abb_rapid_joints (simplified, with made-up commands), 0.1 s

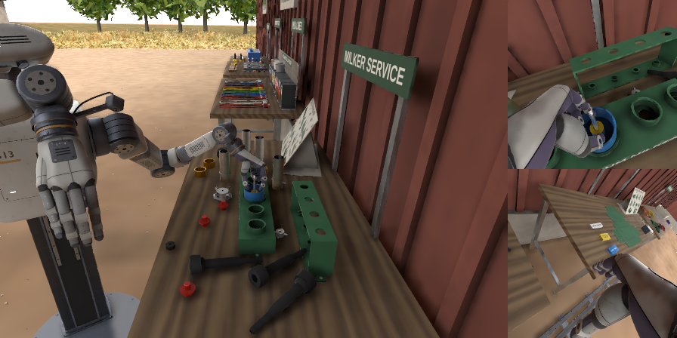R joints 114 6 -82 91 -103 97 -96, 509 91 329, 0 0 -100, 100 0 0, 96, tips 15 -12 123, 21 106 124, 4 106 125, -13 107 122, -28 104 102. L joints -44 26 82 122 64 -78 31, 210 617 100, 37 -21 -91, -51 -86 -1, 18, tips 15 -24 124, 15 -69 125, 7 -44 69, -10 -41 62, -22 -40 56. Torso joints 585. Base. Camera 1042 86 641, -76 48 -43, 53 85 1
T_ROB_R: MoveAbsJ [113.6,5.6,-81.8,91.0,-103.3,96.8,-96.4], v10, fine, tool0;
T_ROB_R: g_MoveTo 96.0;
T_ROB_R: Set_thumb [14.9,-12.0,123.1];
T_ROB_R: Set_index [21.1,105.6,124.2];
T_ROB_R: Set_middle [3.9,106.3,125.3];
T_ROB_R: Set_ring [-12.6,106.7,121.6];
T_ROB_R: Set_little [-28.1,104.4,102.2];
T_ROB_L: MoveAbsJ [-43.6,25.6,82.1,122.3,64.3,-78.3,30.8], v10, fine, tool0;
T_ROB_L: g_MoveTo 17.6;
T_ROB_L: Set_thumb [14.7,-23.9,124.4];
T_ROB_L: Set_index [15.0,-69.4,125.4];
T_ROB_L: Set_middle [6.9,-43.6,69.4];
T_ROB_L: Set_ring [-9.9,-40.7,61.6];
T_ROB_L: Set_little [-21.9,-40.2,55.7];
Set_torso [585.0];
Set_base [0.0,0.0,0.0];

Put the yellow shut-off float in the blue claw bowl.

T_ROB_L: MoveAbsJ [-44.4,28.0,85.2,122.9,66.3,-81.1,32.8], v150, fine, tool0;
T_ROB_L: g_MoveTo 17.7;
T_ROB_L: Set_thumb [14.9,-23.5,124.9];
T_ROB_L: Set_index [15.0,-69.5,125.4];
T_ROB_L: Set_middle [6.3,-43.7,70.5];
T_ROB_L: Set_ring [-9.9,-40.8,63.1];
T_ROB_L: Set_little [-21.8,-39.9,56.9];
Set_base [-0.1,0.0,0.0];
